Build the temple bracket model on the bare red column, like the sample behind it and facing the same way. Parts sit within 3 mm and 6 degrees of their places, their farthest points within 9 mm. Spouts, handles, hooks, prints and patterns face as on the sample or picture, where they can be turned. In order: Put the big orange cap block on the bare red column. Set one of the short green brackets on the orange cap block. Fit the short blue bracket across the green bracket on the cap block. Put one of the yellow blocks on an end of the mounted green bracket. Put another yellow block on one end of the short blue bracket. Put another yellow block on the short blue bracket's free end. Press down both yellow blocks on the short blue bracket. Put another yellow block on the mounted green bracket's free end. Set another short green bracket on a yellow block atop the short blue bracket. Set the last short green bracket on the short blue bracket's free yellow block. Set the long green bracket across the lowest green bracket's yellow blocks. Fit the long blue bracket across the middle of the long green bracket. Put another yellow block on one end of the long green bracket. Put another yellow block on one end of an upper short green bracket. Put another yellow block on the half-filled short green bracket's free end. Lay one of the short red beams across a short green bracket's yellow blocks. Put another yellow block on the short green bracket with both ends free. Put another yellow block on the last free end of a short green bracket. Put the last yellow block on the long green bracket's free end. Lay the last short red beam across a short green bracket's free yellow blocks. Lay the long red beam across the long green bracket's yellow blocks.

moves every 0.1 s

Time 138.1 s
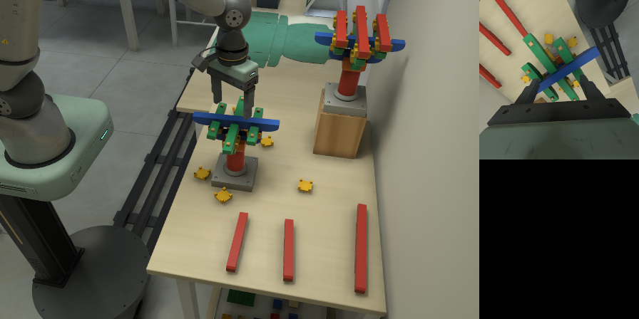C545 R495641427500600499421501561082e416538418

R505504499500472500500
R504504499501473500500
R503504500501477500500
R502504500500483500500
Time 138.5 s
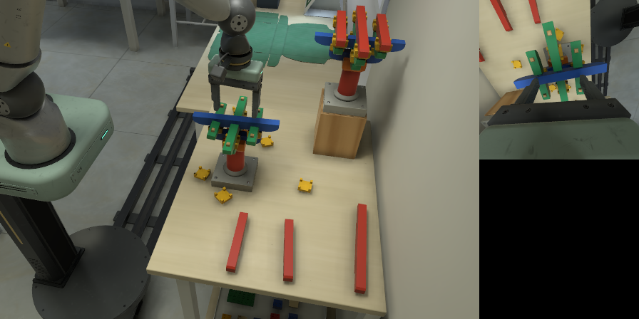C545 R497642427500600500404500527082e418540415

R500505500500489500500
R500507499500494500500
R500509500
R500511501
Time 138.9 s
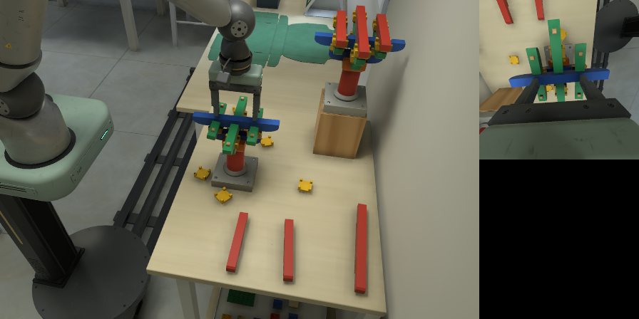C545 R497646427500600500402500519082e420541414

R500510500
R500508500
R500510500
R500514499
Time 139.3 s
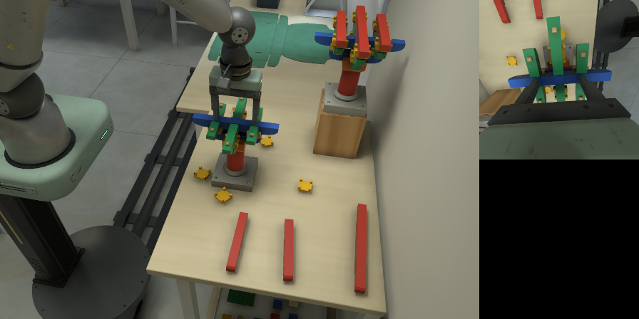C545 R497649427500600500402500519083e422542414

R500513499
R499514499
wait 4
R500507499
R500502499
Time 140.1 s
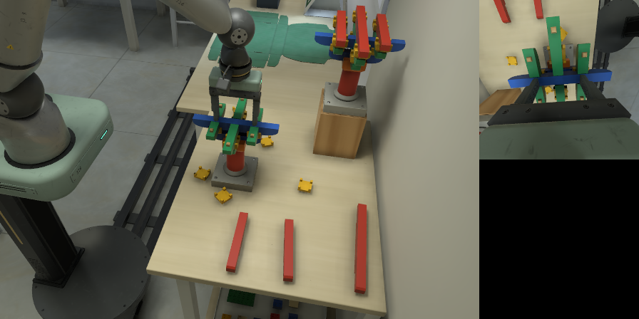C545 R497649427500600500402500519083e422542414

R500500500
hold
hold
R500488500
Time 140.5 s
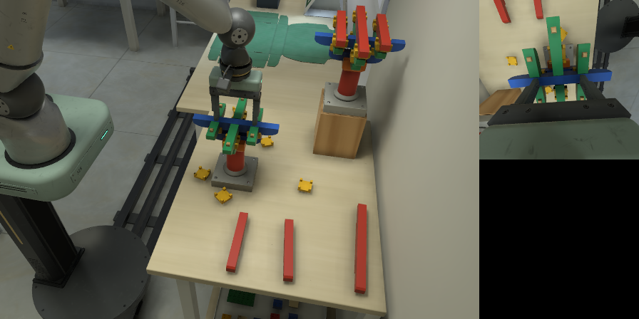C545 R497648427500600500402500519082e421542414

R501476503500501500500
R504476515499505501500
R508485528497509502500
R511496537496513502500
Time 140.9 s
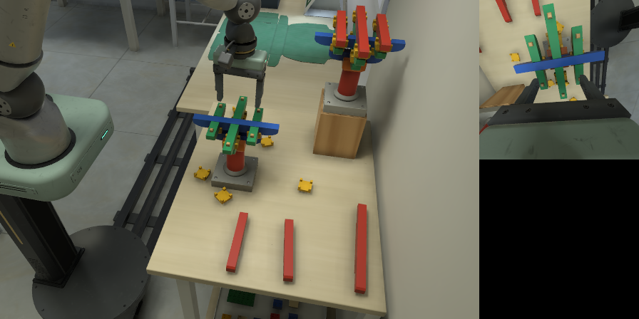C545 R499640436498600497404499529082e420541417

R511504541496517502500
R511515541496518502500
R510525538496518502500
R508533532496518502500
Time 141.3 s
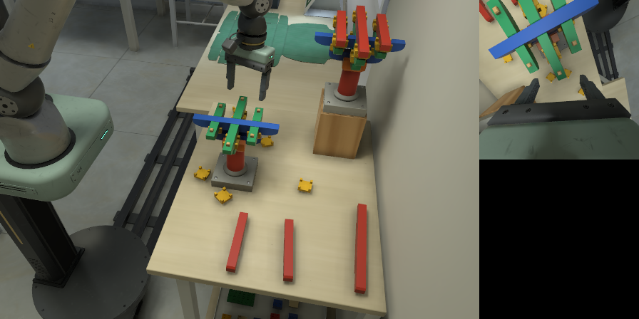C545 R504648453493599492416499554082e431547427

R506538527496518502500
R505541523497518502500
R504543520497518502500
R501544518497518502500
